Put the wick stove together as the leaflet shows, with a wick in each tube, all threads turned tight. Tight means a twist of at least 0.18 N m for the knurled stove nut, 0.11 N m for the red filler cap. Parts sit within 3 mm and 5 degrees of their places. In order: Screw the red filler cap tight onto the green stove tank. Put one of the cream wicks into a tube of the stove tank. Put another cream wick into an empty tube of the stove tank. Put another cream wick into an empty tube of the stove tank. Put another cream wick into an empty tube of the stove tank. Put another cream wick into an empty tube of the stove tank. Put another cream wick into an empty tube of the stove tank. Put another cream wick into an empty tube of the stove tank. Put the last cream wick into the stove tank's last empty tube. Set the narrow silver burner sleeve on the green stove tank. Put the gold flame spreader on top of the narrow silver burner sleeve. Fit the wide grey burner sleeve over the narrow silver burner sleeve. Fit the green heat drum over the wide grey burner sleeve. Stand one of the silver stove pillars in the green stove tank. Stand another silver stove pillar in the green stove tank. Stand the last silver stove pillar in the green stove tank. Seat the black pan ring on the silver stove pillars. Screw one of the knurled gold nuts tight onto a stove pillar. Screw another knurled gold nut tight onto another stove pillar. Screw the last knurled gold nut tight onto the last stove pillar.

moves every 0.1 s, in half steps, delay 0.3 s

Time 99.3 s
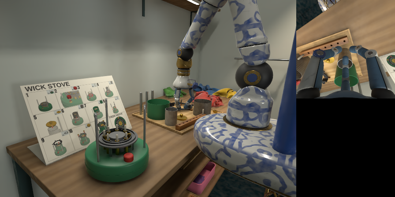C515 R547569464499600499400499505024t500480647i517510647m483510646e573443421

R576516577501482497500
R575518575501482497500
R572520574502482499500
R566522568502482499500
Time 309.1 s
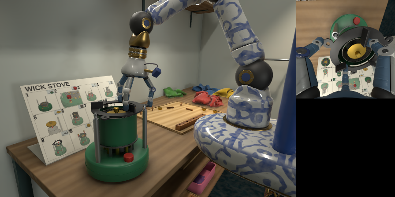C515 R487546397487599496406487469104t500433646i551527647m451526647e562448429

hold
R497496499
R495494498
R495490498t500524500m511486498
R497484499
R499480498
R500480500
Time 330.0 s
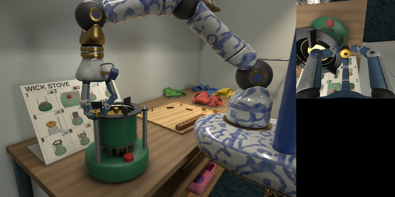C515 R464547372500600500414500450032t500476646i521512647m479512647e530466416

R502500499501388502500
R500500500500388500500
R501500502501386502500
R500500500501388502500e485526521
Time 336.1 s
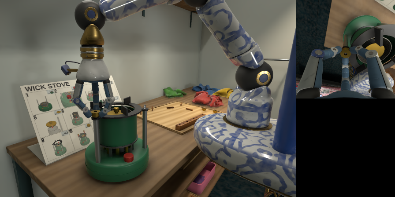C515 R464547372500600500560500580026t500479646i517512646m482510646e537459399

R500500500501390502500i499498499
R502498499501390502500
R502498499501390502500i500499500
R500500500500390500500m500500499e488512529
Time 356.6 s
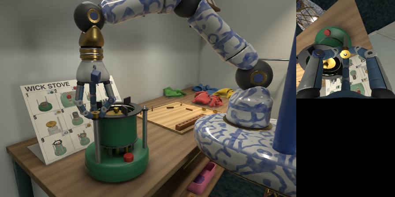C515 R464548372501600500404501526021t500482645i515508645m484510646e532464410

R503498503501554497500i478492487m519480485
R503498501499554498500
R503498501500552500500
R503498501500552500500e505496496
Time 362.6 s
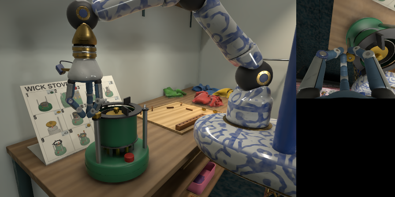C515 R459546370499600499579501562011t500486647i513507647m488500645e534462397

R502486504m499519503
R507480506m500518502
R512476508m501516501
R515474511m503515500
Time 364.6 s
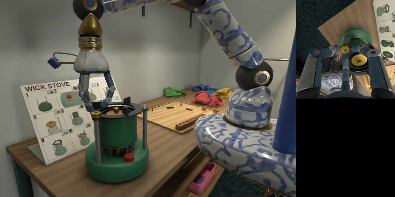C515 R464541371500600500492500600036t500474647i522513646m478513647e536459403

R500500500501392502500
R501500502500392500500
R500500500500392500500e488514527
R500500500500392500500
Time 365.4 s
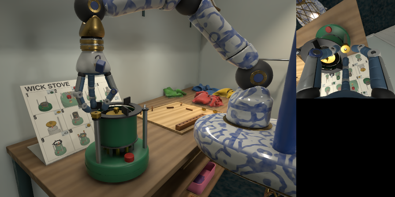C515 R464542372500600500401500485036t500474647i522513646m478513647e532464413

R500500500500436500500
hold
hold
hold
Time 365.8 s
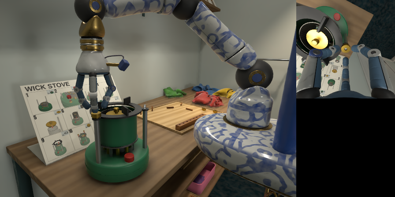C515 R464542371500600500438500422036t500474647i522513646m478513647e530467417

hold
R502506499t500502499i498499499m503498499
R506512498t500506498i493496497m508495497
R504516498500498500500t500502499i497499499m503498499
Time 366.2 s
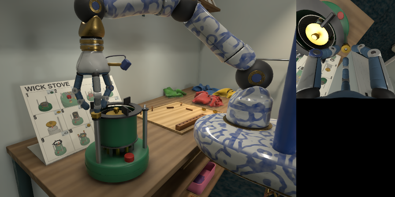C515 R464542371500600500441500420036t500474647i522513646m478513647e530467417

R500516500t500505498i493496497m507496497
R500516500t500497502i503502502m496502502
R500514500
Rm494504503
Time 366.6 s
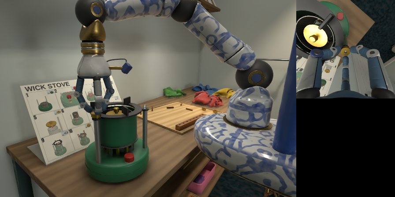C515 R465545371500600500441500419026t500478645i518511645m483510645e530467417

R502502499t500499500m497502501
Rm499501500
hold
hold
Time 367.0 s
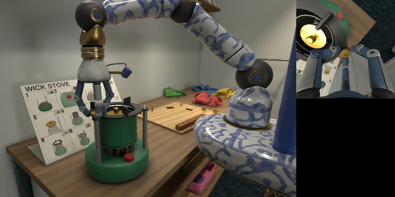C515 R465547371500600500441500419033t500475647i521512647m478512647e529468418

Rt500503500i498498500m503498500
Rt500508500i493496500m508496500
Rt500502500i497498499m503498499
Rt500508497i489494495m511494495
Rt500512493i484491490m518490489
Rt500509496i488493494m514492493
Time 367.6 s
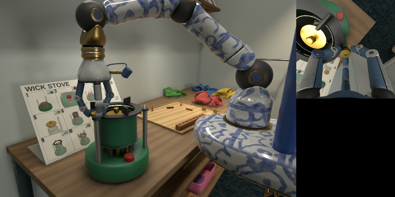C515 R465547371500600500441500419025t500480647i517510647m482511647e529468418

R500498500500502500500t500509496i487492493m515491492
R500498500500506500500t500510496i486492493m516491492
R500498500500512500500
R501498502500522500500
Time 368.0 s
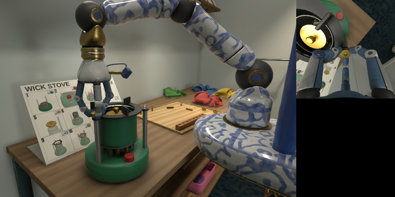C515 R465547371500600500441500419021t500482645i516509645m483510646e529468417

R500498500498530501500t500510495
R500500500500536500500
R502500499500540500500i484495492m513489492
R500498500500542500500t500512494i481495490m514486490
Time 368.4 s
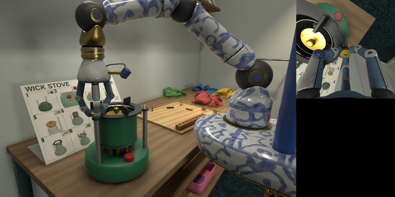C515 R464547371500600500429500429021t500482645i517507645m485511646e530467417

R500498500500542500500t500514493i478495489m515484489
R500500500500542500500t500516492i476495487m517481487
R501498502500542500500i477497488m516480487
R501498502500542500500i477499489m516478487
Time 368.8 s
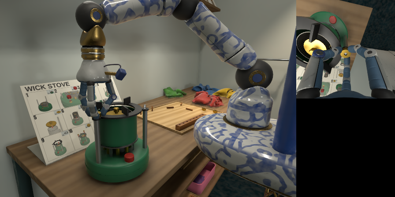C515 R465547371500600500411500454020t500482645i516504644m486513645e531465414

R499498503500540500500i477501489m514476486
R499498503500530500500i476503489m513474486e500498500
R499498503500520500500i476505489m512472486
R500498506500516500500i478507491m512471486
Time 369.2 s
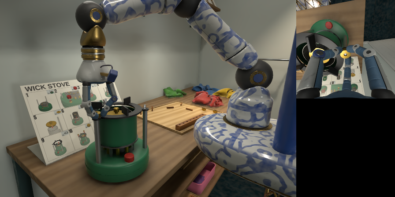C515 R465547371500600500401500483020t500482645i516501644m488516645e532464412

R500498506500516500500i478508491m511470485
R500498506500514500500
R501498508500514500500
R501498502500500500500t501517491i482501491m511469485
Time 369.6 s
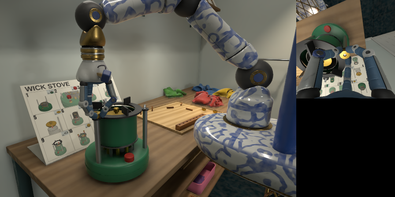C515 R464547370499600500400499496018t500482645i512506644m488516645e532464412

hold
Rt501517491i491492494
Ri496489497m511471486
Ri500488498
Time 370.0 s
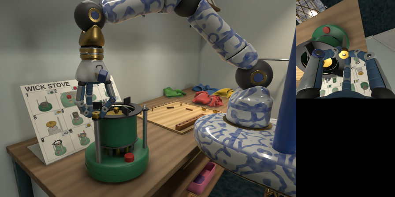C515 R464547370499600500400499498020t500480646i503515641m488514645e532464411

R503498501
Rt500519490i500488497m510472486
hold
Ri501487498m509473487
Rt500519491i501489499m510476488
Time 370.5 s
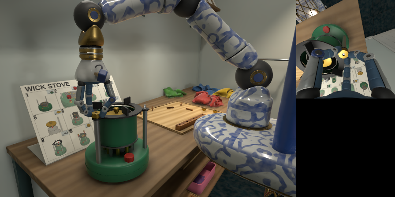C515 R463547370499600500400499498019t500479646i503513642m488513645e531464411

Rt500510496i500496499m506489495
R507500501500498500500t500499500i499500500m500500501
R509500501500496500500i501500500m499500500
R507500501500492500500t500498500i502500500m498499500
R505500502500478500500t500497500i503499500m497498499
R505500502502458499500m497498499
R503500503502440499500t500499500i502498499
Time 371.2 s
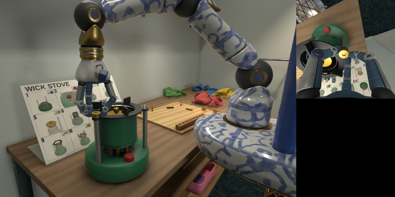C515 R464547370499600500400499497023t500478646i504516642m488516646e532464412

R503500503500426500500t500501500i501497499
R502500504500424500500m500498499
R503500501500432500500m500499500
R503500501500454500500i500496499
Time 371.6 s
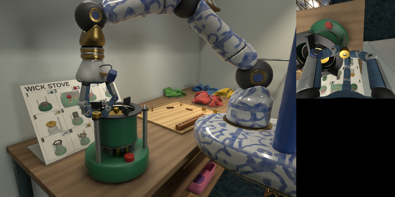C515 R464547371500600500407500463027t500475646i507516642m484515645e531465414

R503500501500480500500i499496499m501500500
hold
Rm502500500
Ri498496499m502500500
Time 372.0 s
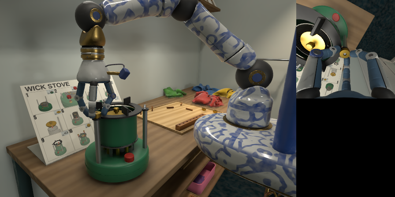C515 R465547371500600500431500428026t500477646i508516642m483514645e530467416

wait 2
R499500503t500497500i507498501m496501500
Rt500496501i512500503m493500501
R499500503i515500504m492500501
Ri515497503
Rt500498500i508499502m497500501
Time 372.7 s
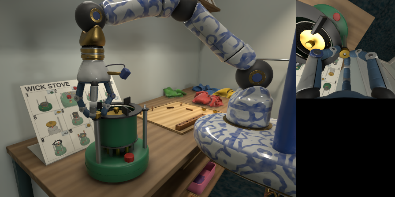C515 R464548371500600500431500427028t500475646i510515643m483515645e530467416

Ri502500501
Rt500498500m499499500
hold
Rm501499500
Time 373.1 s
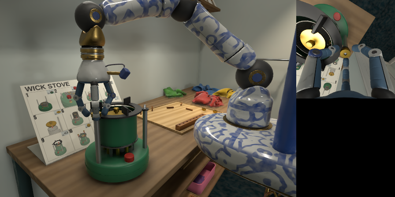C515 R464547371500600500431500428040t500472646i525513646m476515647e530467416

R500500500501500502500t500506500i495497500m505497500
R501498502t500511500i490494500m510494500
Rt500512500i490494500m511494500
Rt500501500i498498499m502499499
Rt500505497i492495496m508495496
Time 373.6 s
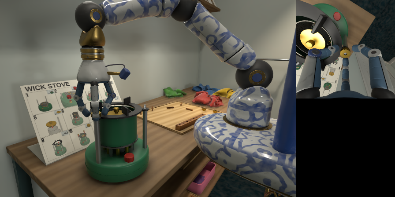C515 R464547371499600500431500428031t500477647i520512647m480512647e530467416

Rt500512494i485491491m515491491
R500500500500502500500t500517492i480489488m520488488
R500498500500506500500i480489488m520489488
R500498500500514500500m520488488
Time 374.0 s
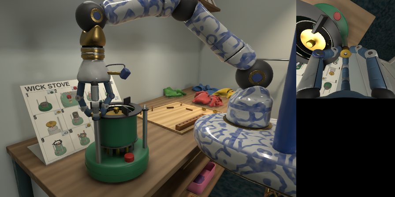C515 R464547371499600500431500428022t500481646i516509646m484509646e530467416

R502498499500522500500t500516492i480489488e500500500
R502498499500528500500i479489488
R502498499500530500500t500517491i477489486m520486486
R502498499500532500500i476491486m519484486
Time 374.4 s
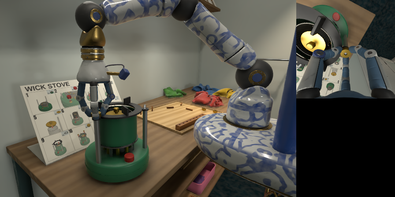C515 R464548371499600500424500435021t500482646i517508646m485510646e530466416

R501498497500532500500
R501498497500530500500i474493486m517482487
R500498500500528500500
R501498502500522500500i476496488m517479486
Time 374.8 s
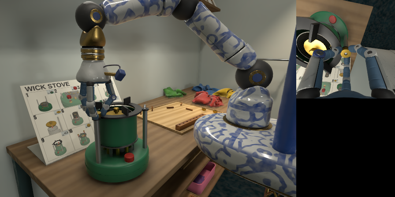C515 R464548371500600501411500454020t500482646i517506645m487512646e531466414

R501498502500518500500
R501498502500512500500i475499488m516476486
hold
Ri474501487m515474485
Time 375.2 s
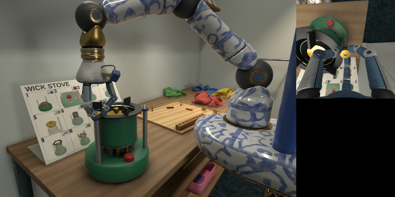C515 R464548371500600501405500469020t500482645i517504645m487514646e531465413

hold
Ri475500488m515475485
Rt500508496i489498495m509489494
R501496502t500501500i501498500m501500500
R501494502t500499500i502498500m499501500
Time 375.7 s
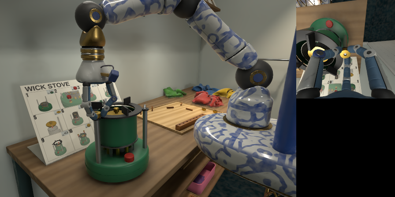C515 R464548371500600501404500471020t500482646i515506645m487513646e531465413

R501494502t500499500i502498500m498501500
R501484502t500499499i502498499m497500500
R501466502t500498499i503498499m497501500
R510458509t500494500i506503500m494501500
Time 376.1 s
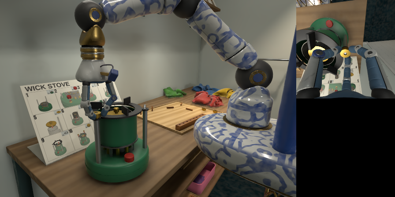C515 R464547371500600501404500472025t500479646i518508646m486515646e531465413

R525460522499496498500t500495501i505506501m493500501
R543472545499492498500i503506501m494499500
R560486566500490500500m496498501
R571498576500490500500t500499500i500502500m498499500e576454542
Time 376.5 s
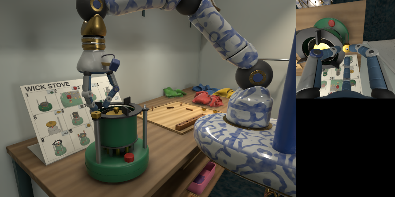C515 R467539373500600501404500471034t500475646i523509646m481516646e536461414

R577508580500490500500m499499500e580458536
R576514583499490498500
R576518581501490497500
R574520582501490497500
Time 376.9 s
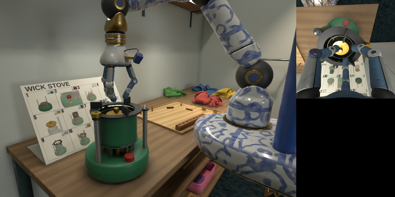C515 R481538389499600500407499464038t500473646i523513646m477514647e552451422

R574520584501488497500
R574520584502488499500
R574522582502490499500
R572522583501490497500
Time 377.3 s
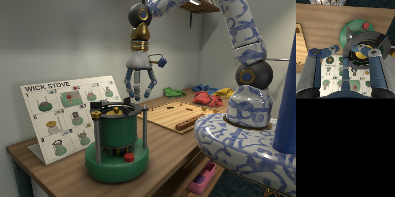C515 R498542407499600500410499456038t500473646i523513646m477514646e570444421

R571520585501490497500
R572520587502490499500
R571520585502488499500
R571520585502488499500
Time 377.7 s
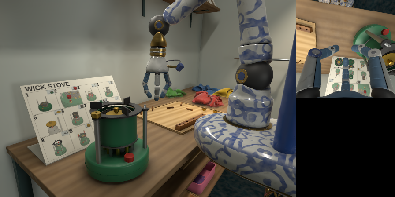C515 R514547424499600500414499450038t500473646i523513646m477514646e581440412

R570520588501490497500
R570520588501490497500
R568520589504490498500
R567520591504490498500
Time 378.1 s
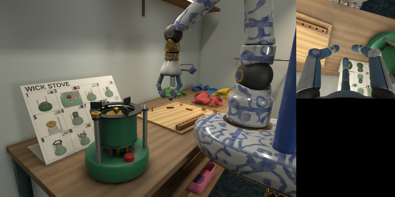C515 R529552443499600499418499443038t500473646i523513646m477514646e584439408

R566520589502490499500
R564520590502490499500e522510562
R563520593504488498500
R563520593504488498500
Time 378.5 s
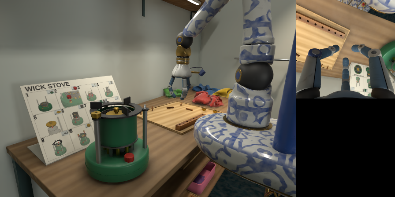C515 R544556462499600499423499437038t500473646i523513646m477514646e586440417

R563522593501490497500
R561522594501490497500
R559522594504490498500
R559520594504490498500
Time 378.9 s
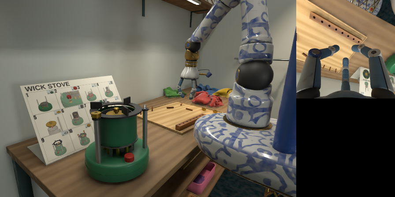C515 R558561481500600499428499430038t500473646i523513646m477514646e593444432

R560520596502490499500
R558522595502490499500
R558524595504490498500
R558528595504488498500
